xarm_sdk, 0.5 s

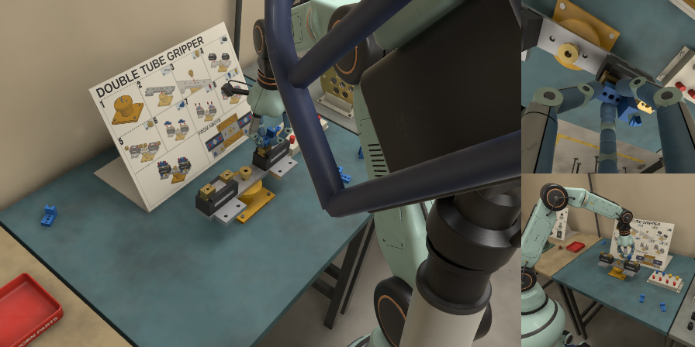R 449 -268 153, -1 0 -100, -4 -100 0, 18, tips 0 -15 145, 16 9 146, -15 9 146. Base. Camera -33 484 889, 39 -61 -69, -79 -60 8
arm.set_servo_cartesian([449.1, -268.2, 152.5, -179.7, 0.3, -2.4])
arm.set_gripper_position(109)
arm.move_thumb(0.0, -15.2, 145.4)
arm.move_index(15.9, 9.0, 145.7)
arm.move_middle(-15.5, 8.8, 145.6)
base.move(0.0, 0.0, 0.0)

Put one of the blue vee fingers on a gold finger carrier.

arm.set_servo_cartesian([449.0, -268.4, 142.1, -179.8, 0.3, -2.4])
arm.set_gripper_position(19)
arm.move_thumb(0.0, -13.7, 144.9)
arm.move_index(7.0, 6.9, 141.7)
arm.move_middle(-6.5, 7.8, 142.6)
base.move(-0.1, -0.1, 0.0)
